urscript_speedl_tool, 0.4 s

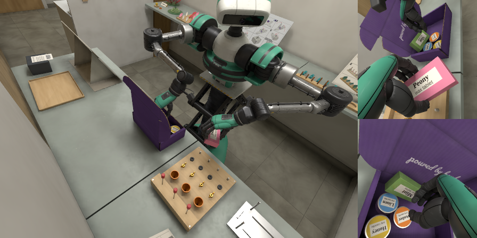R -8 645 605, 3 100 -4, -92 2 -38, 14, tips 15 32 124, 21 61 125, 4 62 125, -12 63 122, -28 64 109. L 212 600 482, -12 99 -11, 96 9 -26, 52, tips 15 -14 125, 21 -81 126, 4 -81 125, -12 -80 122, -27 -75 109. Base. Camera 1574, 8 73 68, 99 -11 0

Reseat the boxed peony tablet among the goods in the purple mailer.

speedl(in_tool([0.047, 0.001, 0.031, -0.56, 0.02, -0.65]), a=5) # right
rq_move(219) # right
set_thumb([0.000, -0.013, 0.003]) # right
set_index([0.000, 0.010, 0.001]) # right
set_middle([0.000, 0.000, 0.000]) # right
set_ring([0.000, 0.000, 0.000]) # right
set_little([0.000, 0.000, 0.000]) # right
speedl(in_tool([0.000, 0.000, 0.000, 0.00, 0.00, 0.00]), a=5) # left
rq_move(156) # left
set_thumb([0.000, 0.000, 0.000]) # left
set_index([0.000, 0.000, 0.000]) # left
set_middle([0.000, 0.000, 0.000]) # left
set_ring([0.000, 0.000, 0.000]) # left
set_little([0.000, 0.000, 0.000]) # left
set_base([0.000, 0.000, 0.000])
